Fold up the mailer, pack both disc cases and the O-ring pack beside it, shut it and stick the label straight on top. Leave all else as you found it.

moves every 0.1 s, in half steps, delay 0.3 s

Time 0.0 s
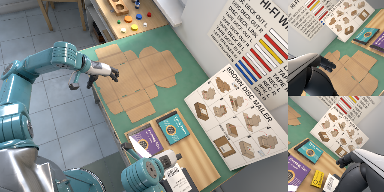C563 R535664270500600500593500538096t515488623i521606624m504606625e541618193 L479668348500600500407500462096t515512623i521394624m504394625e400664348

hold
B500503500
B500509501
B500518503
B500528504
B500537505
B500545506
B500551506
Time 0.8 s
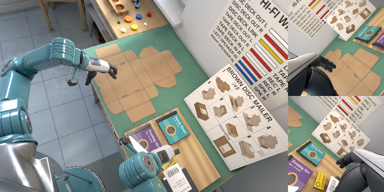C563 R532664275500600500592500538096t515488623i521606624m504606625e540618198 L476667353500600500408500462096t515512623i521394624m504394625e398664352

B500556507
B500561508
B500564508
B500566508
B500567509
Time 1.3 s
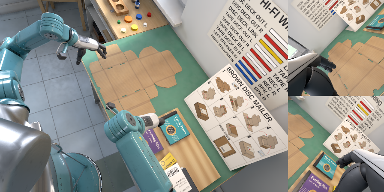C563 R520664304500600500591500540096t515488623i521606624m504606625e531618224 L462667380500600500409500460096t515512623i521394624m504394625e385664375

B499566509
B499564508
B500561508
B500557508
B500551507
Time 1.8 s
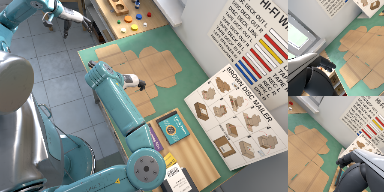C563 R501664345500600500590500544096t515488623i521606624m504606625e513618269 L440668419500600500410500456096t515512623i521394624m504394625e362664414

B500544505
B500536504
B500528504
B500520503
B500511502
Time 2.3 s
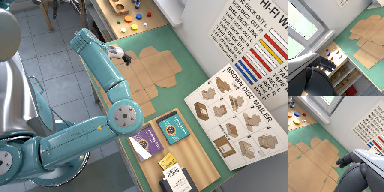C563 R488664370500600500589500546096t515488623i521606624m504606625e503618292 L426668443500600500411500454096t515512623i521394624m504394625e349664434

hold
hold
R524514477500492500500 L537510481500508500500 B500500500
R542528460500484500500 L571524466500516500500
R543530459500484500500 L570524465500514500500
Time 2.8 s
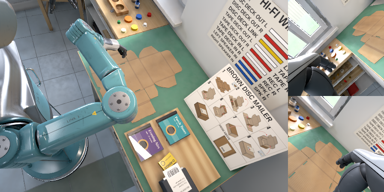C563 R485664377500600500589500547096t515488623i521606624m504606625e499618302 L422668450500600500411500454096t515512623i521394624m504394625e343664442

R533520469500488500500 L551516473500510500500
R524514477500492500500 L541512479499510498500e510434522
R522516478500492500500 L540514482499510498500e511442519
R528520472500490500500 L545516479499510498500e542500513
R537524467500486500500 L558518473499512498500
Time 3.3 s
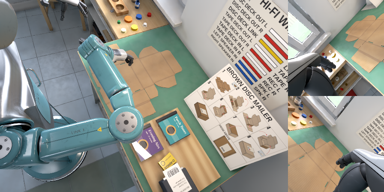C563 R494670369500600500583500556096t515488623i521606624m504606625e504623288 L436672442499600500407499464096t515512623i521394624m504394625e347648449

R543526462500486500500 L571522466499514498500
R549530456500484500500 L578526460502516499500
R553532451500482500500e498518425 L583526457502518499500
R553536449500480500500e494516421 L587528455500520500500
R555536448500480500500 L590530455500520500500
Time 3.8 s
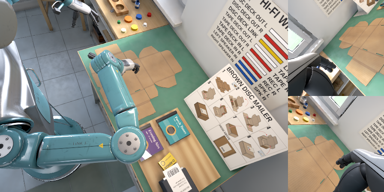C563 R502675361500600500576500565096t515488623i521606624m504606625e506627276 L450677436500600500404500473096t515512623i521394624m504394625e360655451

R555536448500480500500 L590530455502520499500
R552534450500482500500 L584528458501518497500
R535522468500488500500 L556518473499512498500
hold
R500500500 L500500500
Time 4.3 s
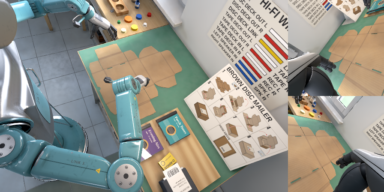C563 R518686346500600500562500578096t515488623i521606624m504606625e503633254 L476686423500600500400500493096t515512623i521394624m504394625e391669445

hold
hold
R520528495498512504500 L507530519500486504500
R539556491495526507500 L513558539499474510500
R547572489493532508500 L517572546497470511500
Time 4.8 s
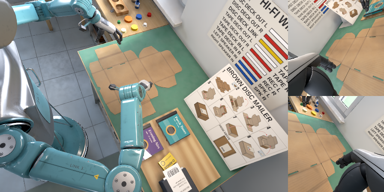C563 R520687345500600500560500580096t515488623i521606624m504606625e503634252 L479686422500600500400500495096t515512623i521394624m504394625e393670444

R547570489492532507500e506522527 L517568546499468510500
R543568487492530507500e504520528 L516568544499470510500
R540564489494528506500e503522526 L514566540498472508500
R526554492496518505500 L509554527499482505500
R510540497498508501500 L502540511501492502500
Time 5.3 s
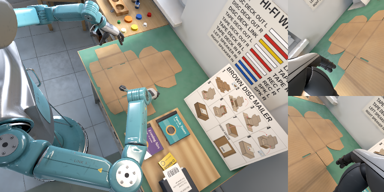C563 R531703342492600495579509561096t515488623i521606624m504606625e504640258 L482703433491600497405490469096t515512623i521394624m504394625e395674440

R501530497500502500500 L498528501
R493526495 L491526496
R471516486 L474516487
R448506474 L452504477
R436502465500502500500 L438502469498502501500
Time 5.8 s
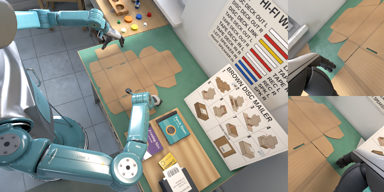C563 R534714340489599494583512554096t515488623i521606624m504606625e504645260 L483714436489599496409488461096t515512623i521394624m504394625e394677438

R433502464 L437502467
R434502466498502501500e490498467 L439502466
R436502465m500498500e490496471 L440502468499502503500
R437502467 L442502471m500502500
R441502469499502503500 L447502473
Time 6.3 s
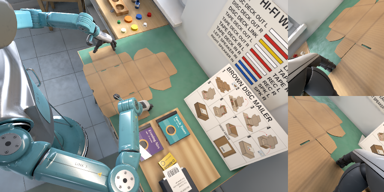C563 R518715332490599494584511553096t515488623i521606624m504607625e501646251 L468715428490599496408489462096t515512623i521394624m504393625e381679440

R454502476m500498501 L458502478m500502501
R467502482i500499500 L468500484i500501500
R471502486 L474502487
R474498487498498501500 L478498490500502500500
R486482496500490500500 L493484500500510500500m500502500
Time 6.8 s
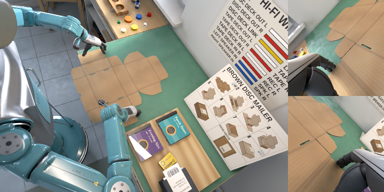C563 R506715326490599494585511552096t515488623i521606624m504607625e499646245 L456715422489599496408488463096t515512623i521394624m504393625e372678441

R499468505502478499500 L509468511499522498500
R491468512503464498500i500501500m500501500 L515468519500536496500m500500499
R474480515507452496500e494480485 L514478520500548493500m500499500
R466486517508446493500 L511486519499554491500
R464490518508444493500 L511490519498556489500
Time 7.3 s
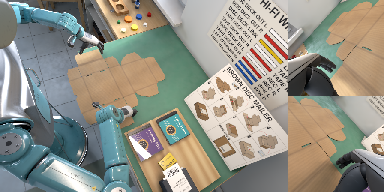C563 R502711324491599494578510561096t515488623i521605624m504605626e497645241 L454710422490599497404490474096t515512623i521395624m504395625e369675443

R463492516509446495500 L511490519498554489500
R465492515509450495500 L510490517500550488500
R478494510505468497500 L506494510500532493500
R493498504502488499500 L503498505501512497500
hold
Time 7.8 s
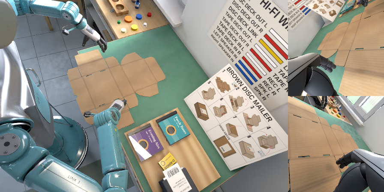C563 R492707329500600500537501593096t515488623i521606624m504606626e496642237 L458707428499600500403499526096t515512623i521395624m504394625e365666448

L500500500500500500500
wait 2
Lt505497501i500497499m500499500
Lt534476502i501488495m500491499
Lt557446489i503473485m500479495
Lt553420469i505468477m500462483
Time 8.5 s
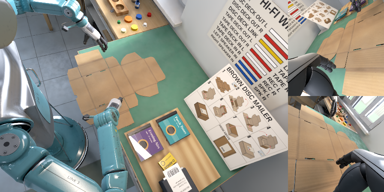C563 R491707330500600500532500595096t515488623i521606624m504606626e496641237 L458706428500600500405500531096t515512623i521395624m504394625e366666448

Lt516411454i504478482m500465480
Lt487433461m500480486
Li501496495m500491492
Lt485487493i501496495m500495495
Lt491495498
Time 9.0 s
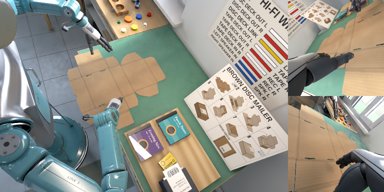C563 R491707330500600500532500595096t515488623i521606624m504606626e496641237 L458706428500600500405500531040t573411582i526361602m504352607e366666448

Rt505503501i500502499
Rt534524502i501510496m500509498
Rt557554489i503525486m500519495 Lt499499499
Rt553580469i505531478m500533488
Rt516589454i504527478m500536480
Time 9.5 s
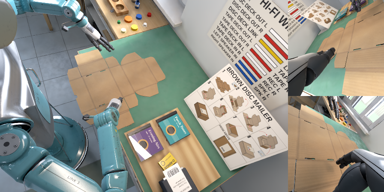C563 R491707330500600500532500595096t518490624i521607624m504606626e496641237 L458706428500600500405500531030t556397575i527357597m504347602e366666448

Rt487567461i503515485m500521487
Rm500510491
Rt486513494m500506494
Rt491505498
R484508500504488500500t495503499 L513510515497512495500
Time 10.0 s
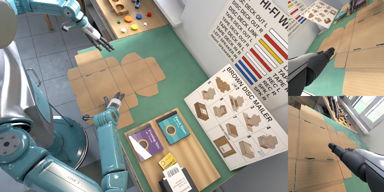C563 R491707330500600500532500595035t568595579i526643598m504647608e496641237 L458706428500600500405500531030t555396574i527357597m504347602e366666448

R453524502513468499500t497502499 L538526545490530487500
R432536502522456499500 L555534568486542480500
R427540501525452499500 L560536572484544477500
R436536500522456499500t501500500 L556534565487542477500
R448534502516464500500 L546532552489534481500
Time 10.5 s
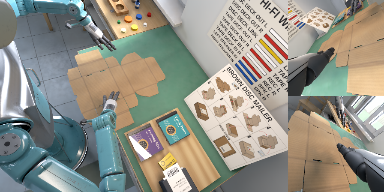C563 R483711331500600509513491599030t556604575i527644597m504653602e493644234 L465711436507599493413510548030t555396574i527357597m504347602e371669447

R457532502513470499500 L538532543492528486500
R463532503512474500500t499500500 L534532536495524487500
R477540504507482500500t498501500 L532544516497518490500
R492550507503488501500 L529556497
R499546505t499500500 L518544494500502500500
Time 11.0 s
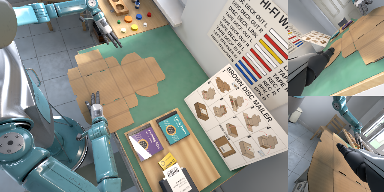C563 R469720331495597524481476595030t558603574i527644597m504653602e493648234 L478719449520596478435530570029t555396574i527357597m504347602e396672441

R499534503
R500524500500500500500
R502520499
R502516499m501498502 L500502500
Rt500501500
